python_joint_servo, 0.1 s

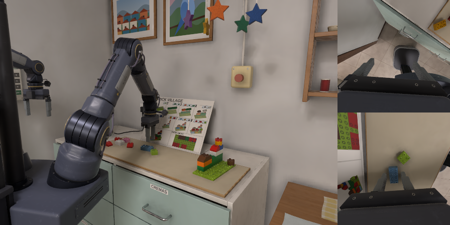R joints -9 37 -21 91 -9 52 100, 507 -274 77, 0 0 -100, -98 21 0, 40. L joints -18 2 -15 111 -21 69 11, 358 260 212, 0 0 -100, 0 -100 0, 110. Torso joints 537. Base. Camera -544 -595 400, 96 21 -17, 21 -98 0
right.servo_j([-0.158, 0.641, -0.370, 1.584, -0.166, 0.907, 1.741])
right.gripper.move(0.040)
left.servo_j([-0.308, 0.030, -0.256, 1.944, -0.368, 1.211, 0.190])
left.gripper.move(0.110)
torso.move(0.537)
base.move(0.000, 0.000, 0.000)

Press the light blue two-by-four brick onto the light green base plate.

right.servo_j([-0.186, 0.694, -0.366, 1.579, -0.155, 0.875, 1.789])
